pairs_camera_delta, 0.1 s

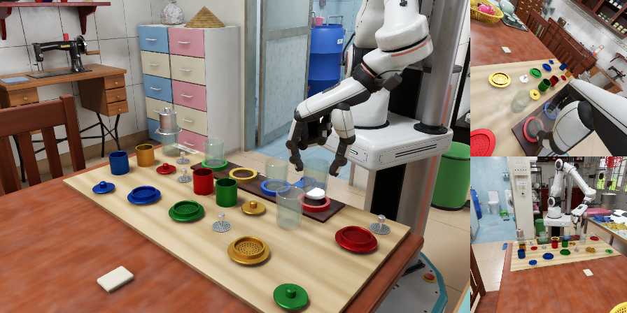R 176 20 799, 0 93 38, -94 -12 31, 31, tips 22 31 176, 22 103 178, 9 64 89, -15 60 80, -31 60 73. Camera 1189, -1 -92 -38

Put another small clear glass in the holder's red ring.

position x=+0 y=+1 z=+1 grip=-15 thumb thumb_x=+1 thumb_y=+15 thumb_z=-3 index index_x=+2 index_y=-15 index_z=-3 middle middle_x=+0 middle_y=+0 middle_z=+0 ring ring_x=+0 ring_y=+0 ring_z=+0 little little_x=+1 little_y=+0 little_z=+0
